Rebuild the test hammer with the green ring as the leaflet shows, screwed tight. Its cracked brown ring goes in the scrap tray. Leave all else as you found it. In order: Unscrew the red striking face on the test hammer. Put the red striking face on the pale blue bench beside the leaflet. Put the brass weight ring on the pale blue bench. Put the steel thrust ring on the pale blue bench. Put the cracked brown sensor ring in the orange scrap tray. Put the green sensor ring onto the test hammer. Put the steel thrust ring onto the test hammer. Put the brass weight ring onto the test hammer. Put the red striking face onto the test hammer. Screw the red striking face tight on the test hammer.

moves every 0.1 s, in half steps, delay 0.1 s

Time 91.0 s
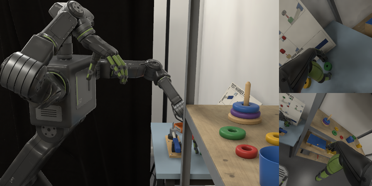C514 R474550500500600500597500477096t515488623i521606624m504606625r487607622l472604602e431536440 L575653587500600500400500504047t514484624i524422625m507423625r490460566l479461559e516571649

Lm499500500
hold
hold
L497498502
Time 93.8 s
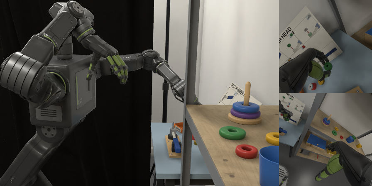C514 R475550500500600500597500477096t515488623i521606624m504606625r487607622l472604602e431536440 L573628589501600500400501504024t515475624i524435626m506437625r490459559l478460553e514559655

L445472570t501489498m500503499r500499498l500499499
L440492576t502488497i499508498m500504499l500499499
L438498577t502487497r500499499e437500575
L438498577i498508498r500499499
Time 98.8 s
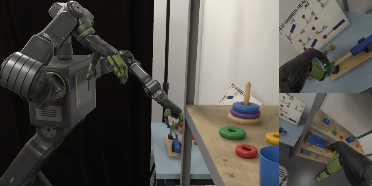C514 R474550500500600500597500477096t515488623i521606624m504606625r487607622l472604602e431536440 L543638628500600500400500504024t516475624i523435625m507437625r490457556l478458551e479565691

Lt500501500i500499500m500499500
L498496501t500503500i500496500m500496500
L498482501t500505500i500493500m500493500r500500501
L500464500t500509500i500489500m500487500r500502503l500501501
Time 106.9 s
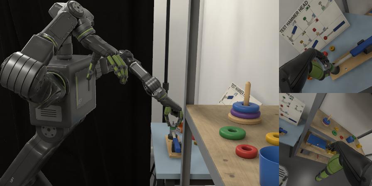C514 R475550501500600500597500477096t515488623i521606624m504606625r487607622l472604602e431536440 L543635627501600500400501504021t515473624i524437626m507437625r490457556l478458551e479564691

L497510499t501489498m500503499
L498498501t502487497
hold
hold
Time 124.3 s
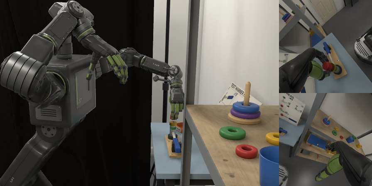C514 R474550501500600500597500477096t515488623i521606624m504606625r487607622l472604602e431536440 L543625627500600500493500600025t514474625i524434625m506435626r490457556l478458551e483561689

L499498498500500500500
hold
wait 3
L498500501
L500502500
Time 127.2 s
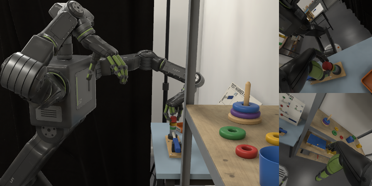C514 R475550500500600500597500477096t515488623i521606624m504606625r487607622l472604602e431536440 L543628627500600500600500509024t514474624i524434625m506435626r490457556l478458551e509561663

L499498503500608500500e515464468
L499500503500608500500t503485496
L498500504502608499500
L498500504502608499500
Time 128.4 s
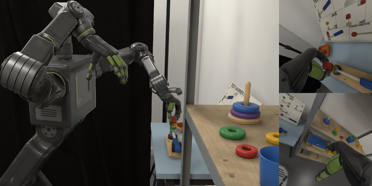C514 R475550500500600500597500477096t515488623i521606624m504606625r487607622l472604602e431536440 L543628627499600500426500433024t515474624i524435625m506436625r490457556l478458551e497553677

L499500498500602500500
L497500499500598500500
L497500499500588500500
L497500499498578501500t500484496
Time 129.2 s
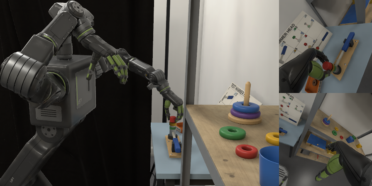C514 R474550501500600500597500477096t515488623i521606624m504606625r487607622l472604602e431536440 L543628627500600500416500554024t515474624i524434625m507436625r490457556l478458551e471563694

L500494500500500500500
hold
hold
L497498499
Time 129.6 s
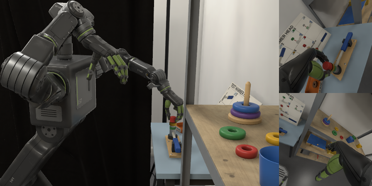C514 R475550501500600500597500477096t515488623i521606624m504606625r487607622l472604602e431536440 L543628627500600500417500555024t515474624i524434625m507436626r490457556l478458551e471563694

hold
Lt499485496
hold
hold
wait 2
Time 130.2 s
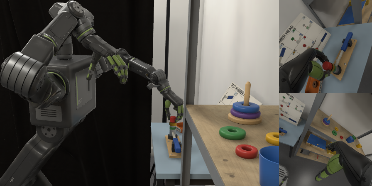C514 R475550501500600500597500477096t515488623i521606624m504606625r487607622l472604602e431536440 L543628627500600500417500555024t515474624i524434625m507436626r490457556l478458551e472563694

hold
L498496501500498500500t500486497i499507498m500507497
L498494501500496500500t500494499i499503499m500503499
L497494499500494500500t500501500i500499500m500499500
L497496499500488500500t500503500i500498500m500498500
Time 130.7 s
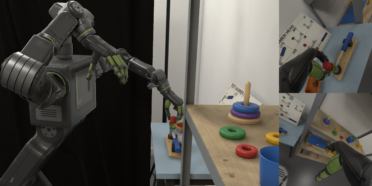C514 R475550500500600500597500477096t515488623i521606624m504606625r487607622l472604602e431536440 L543628627500600500416500554026t515474625i524433625m507435626r490457556l478458551e471563694

L498498501500464500500t500504500i500496500m500496500e506506498
L497498499500440500500t500510500i500490500m500488499r500502502l500501502
L499498498502426499500t500507500r500501504l500501503
L502498499502414499500i500495500m500494500r501503505e557492474
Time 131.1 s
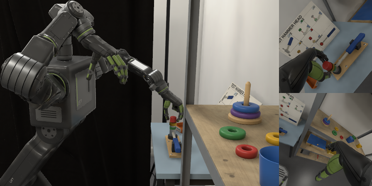C514 R474550501500600500597500477096t515488623i521606624m504606625r487607622l472604602e431537440 L543628627500600500403500524041t515482625i524426626m507426626r490458558l478459552e473564693

L502498499499404498500r500501506l501502504
L499500498500398500500
L499498498500392500500r500499503l501501503
L499498498500392500500r500500502
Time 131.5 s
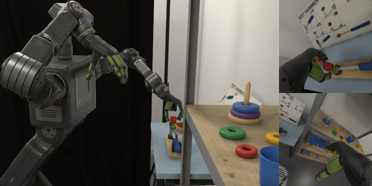C514 R474550501500600500597500477096t515488623i521606624m504606625r487607622l472604602e431536440 L543628627500600500412500452046t515484624i524423626m507423626r490460564l479461557e487562686

L499500498501392502500l500500502
L496500498501390502500r500500501e569484423
L494500499501392502500e558458421
L497498499501392502500e543452431
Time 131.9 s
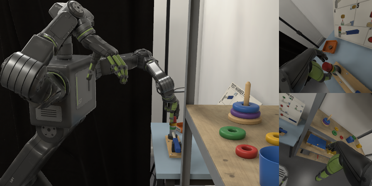C514 R475550500500600500597500477096t515488623i521606624m504606625r487607622l472604602e431536440 L543628627501600500475500403046t515484624i524423626m507423626r490460566l478461559e504560670

L498496501499390503500
L498496501498390501500e521490462
L497500499498392501500
L500496500500394500500
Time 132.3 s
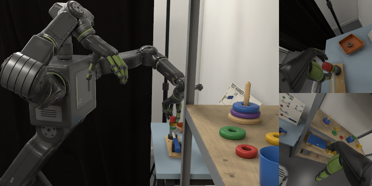C514 R475550500500600500597500477096t515488623i521606624m504606625r487607622l472604602e431536440 L543628627501600500554500416046t515484624i524423626m507423626r490460566l478461559e511554659

L498498501498392501500e499518506
L498498501499392498500
L498498501499392498500
L498498501499392498500e479508538
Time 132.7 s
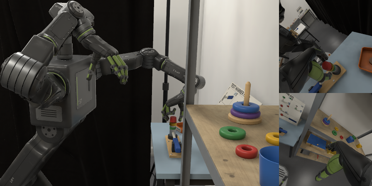C514 R475550500500600500597500477096t515488623i521606624m504606625r487607622l472604602e431536440 L544628627500600501598500483046t515484624i524423626m507423626r490460566l478461559e511557659

L497498502500392500500
L497498502499394498500
L498498501499392498500
L498498501499392498500
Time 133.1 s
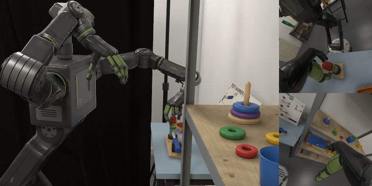C514 R475550500500600500597500477096t515488623i521606624m504606625r487607622l472604602e431536440 L544628627500600501579499561046t515484624i524423626m507423626r490460566l478461559e504559670

L497498499499394498500
L497498499499394498500
L497498499498396497500
L496498498498432497500
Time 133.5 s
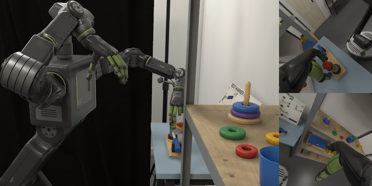C514 R475550501500600500597500477096t515488623i521606624m504606625r487607622l472604602e431536440 L544628627499600501510499599046t515484625i524423626m507423626r490460566l478461559e490561684

L496496498
hold
hold
L499498498500500500500
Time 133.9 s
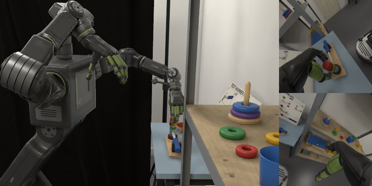C514 R475550501500600500597500477096t515488623i521606624m504606625r487607622l472604602e431536440 L544627627500600500490500600046t515484625i524423626m507423626r490460566l478461559e482562689

hold
hold
Lt500495500i500506500m500506500
hold
Lt500495500i500506500m500506500
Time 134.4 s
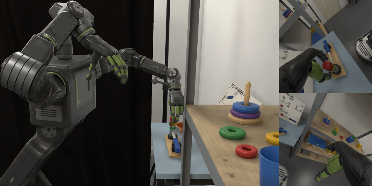C514 R475550501500600500597500477096t515488623i521606624m504606625r487607622l472604602e431536440 L543627627500600500490500600044t515483625i524424626m507424626r490460566l478461559e482562689

Lt500495500i500506500m500506500
Lt500496500i500506500m500506500
Lt500495500i500506500m500506500
Lt500495500i499501500
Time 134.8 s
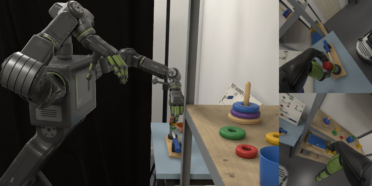C514 R475550501500600500597500477096t515488623i521606624m504606625r487607622l472604602e431536440 L544627627500600500490500600030t515477625i524432626m507432626r490460566l478461559e482562689

Lt500499500i499503499m500502499
Lt501494498i499505498m499504498r500500499
Lt501488497i499508498m499507497r500500497l501499498
Lt501485496i499509498m499508497
Li499509498m500508497r500500497l501499497
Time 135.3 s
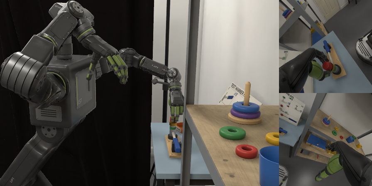C514 R475550500500600500597500477096t515488623i521606624m504606625r487607622l472604602e431536440 L544628627500600500490500600025t515474624i524433626m506435626r490460564l479461558e483562689

L498498501500520500500r500500497
L498498501502560499500r500500497l500500498
L498498501502590499500t501487497r500500497l500500498
L498498501500600500500e574494442
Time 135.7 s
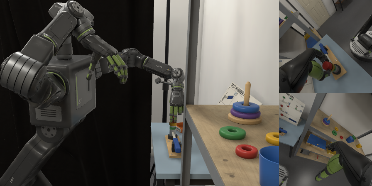C514 R474550500500600500597500477096t515488623i521606624m504606625r487607622l472604602e431536440 L543628627500600501520499598025t515474624i524433626m506435626r490460561l479460555e487561686

L498498501500602500500r500499497l500499498
L497498502501602502500
L497498502503602501500t500487497l500499498
L498498501502602499500r499499498l500499498e549488436
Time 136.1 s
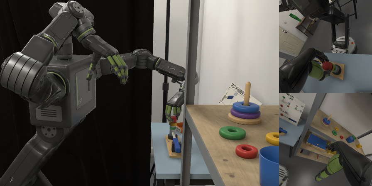C514 R475550500500600500597500477096t515488623i521606624m504606625r487607622l472604602e431536440 L543628626500600500582500557025t515474624i524434626m506435626r490459558l479459553e502561673

L499498503502600499500
L499498503503600501500
L499498503503600501500
L499498503500600500500
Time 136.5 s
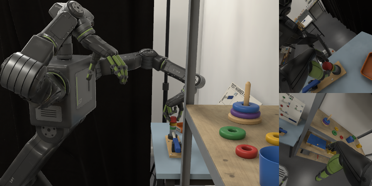C514 R474550500500600500597500477096t515488623i521606624m504606625r487607622l472604602e431536440 L543628627500600500598500483025t514474624i524434626m506435625r490458556l478458551e510559661

L499500503500600500500
L497500502502602499500e503482491
L497500502502602499500
L499500503500600500500
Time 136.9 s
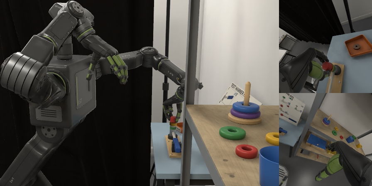C514 R475550500500600500597500477096t515488623i521606624m504606625r487607622l472604602e431536440 L543628627501600500558500419025t514475624i524435625m506435625r490458556l478458551e512556658

L499500503500600500500
L499500503500600500500e478482529
L498500501502600499500
L498500501502600499500
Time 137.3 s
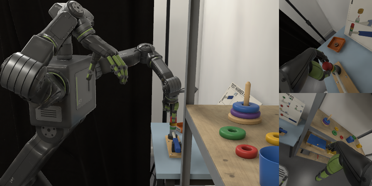C514 R474550500500600500597500477096t515488623i521606624m504606625r487607622l472604602e431536440 L543628627500600500485500401025t514475624i524435625m506436625r490458556l478458551e508552663

L498500501501600502500
L498500501501600502500e439522571
L500500500500600500500e423542582
L498500501500600500500
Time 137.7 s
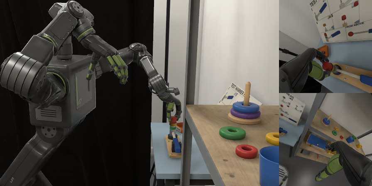C514 R475550500500600500597500477096t515488623i521606624m504606625r487607622l472604602e431536440 L543628627499600500421500439024t514474624i524435625m506436625r490458556l478458551e497553676

L498500501500600500500
L498500501500596500500t501485496m500506498r500499500
L498500501499590498500
L498502501500580500500
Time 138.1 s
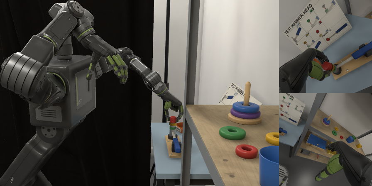C514 R474550501500600500597500477096t515488623i521606624m504606625r487607622l472604602e431536440 L543628627500600501400500509024t515474624i524434626m506435625r490458556l478458551e479561690

L498502501500574500500
L498500501498560501500
L498500501498530501500
L498500501498508501500
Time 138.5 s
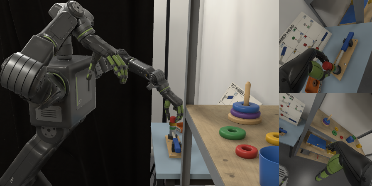C514 R474550501500600500597500477096t515488623i521606624m504606625r487607622l472604602e431536440 L543628627501600501416500555024t515474624i524434626m506435625r490457556l478458551e471564694

L498500501
hold
Lt500492498i499505499m500504499
L498500501500496500500t500499500i500501500m500501500
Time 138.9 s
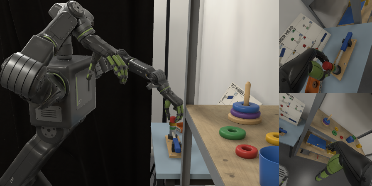C514 R474550500500600500597500477096t515488623i521606624m504606625r487607622l472604602e431536440 L543628627501600500417500556024t515474624i524434626m506435625r490457556l478458551e471564694

L498500501500494500500t500502500i500498500m500498500
L498500501501494502500t500504500i500496500m500496500
L498500501501482502500t500508500i500492500m500491500r500501501l500501501
L499498498500456500500t500508500i499489499m500488499r500503503l500500503
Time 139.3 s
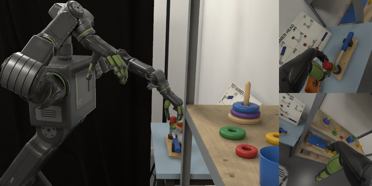C514 R474550501500600500597500477096t515488623i521606624m504606625r487607622l472604602e431536440 L543628627500600501414500551032t515477624i524430626m506431626r490457556l478458551e471564694

L499496498500434500500t500505500i499493499m500492499r500502506l500501503
L499496498499422498500i500498500m500497500l501502506
L501496497499410498500i500501500m500501500r500500503e559494473
L502496499500402500500r500500502l500500503
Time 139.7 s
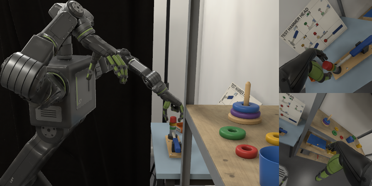C514 R474550501500600500597500477096t515488623i521606624m504606625r487607622l472604602e431536440 L543628627500600500400500503046t515483624i524422625m506422625r490460562l478460556e476563692

L501498497500396500500r500500502l500500502
L501498497500394500500r500500502
L499498498500392500500r500500502
L497498499501390502500r500500502e574496427
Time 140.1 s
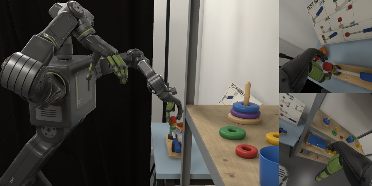C514 R475550500500600500597500477096t515488623i521606624m504606625r487607622l472604602e431536440 L543628627501600499427500431046t515484624i524423625m506423625r490460564l478461559e494561681

L497498499501392502500e565484424
L496498498501392502500e552464430
L497498499499390503500e541460435
L498496501498390501500e530472447
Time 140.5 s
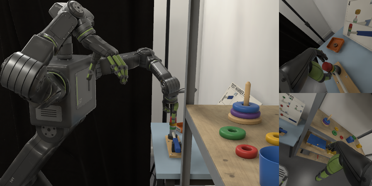C514 R475550500500600500597500477096t515488623i521606624m504606625r487607622l472604602e431536440 L543628627501600500501500400046t515484624i524423625m506423625r490460566l478461559e507558666

L497496499498392501500e519486463
L499494498498392501500
L500496500500392500500
L498498501500392500500
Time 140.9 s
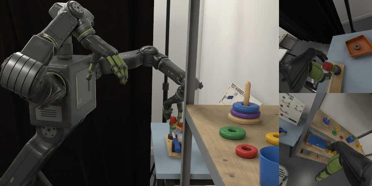C514 R475550500500600500597500477096t515488623i521606624m504606625r487607622l472604602e431536440 L543628627500600500574500433046t515484624i524423625m506423625r490460566l478461559e512555657

L497498502499392498500e492512520
L498498501499392498500
L498498501497394499500
L497498502497394499500
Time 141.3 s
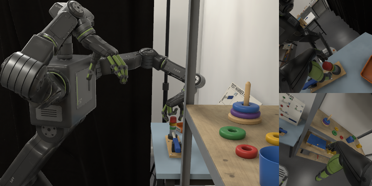C514 R475550500500600500597500477096t515488623i521606624m504606625r487607622l472604602e431536440 L543628627500600501600500510046t515484624i524423625m506423625r490460566l478461559e510558661

L497498502499394498500
L498498501499392498500
L497496499499392498500
L497496499499394498500
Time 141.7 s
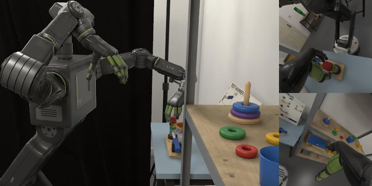C514 R475550501500600500597500477096t515488623i521606624m504606625r487607622l472604602e431536440 L544628627500600501561499579046t515484624i524423625m506423625r490460566l478461559e500560675

L497498499499392498500
L497498499499406498500
L496496498498448497500
hold
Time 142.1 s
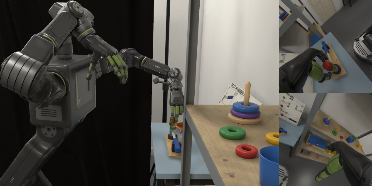C514 R474550501500600500597500477096t515488623i521606624m504606625r487607622l472604602e431536440 L543627627499600500493500600046t515484624i524423625m506423625r490460566l478461559e484562688

hold
hold
L499498498500500500500
hold
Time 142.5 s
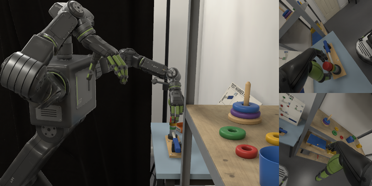C514 R475550500500600500597500477096t515488623i521606624m504606625r487607622l472604602e431536440 L543627627500600500490500600046t515484624i524423625m506423625r490460566l478461559e482562689

hold
Lt500495500i500504500m500505500
hold
Lt500495500i500505500m500505500
Lt500496500i500504500m500505500
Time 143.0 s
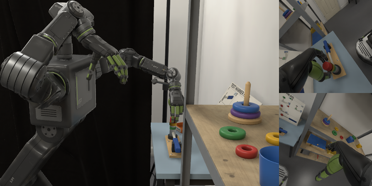C514 R475550501500600500597500477096t515488623i521606624m504606625r487607622l472604602e431536440 L543627627500600500490500600038t515480624i524427625m506427625r490460566l478461559e482562689

Lt500496500i500504500m500505500
Lt500496500i500504500m500505500
Lt500496500i500504500m500505500
Lt500501500i500504500m500499500
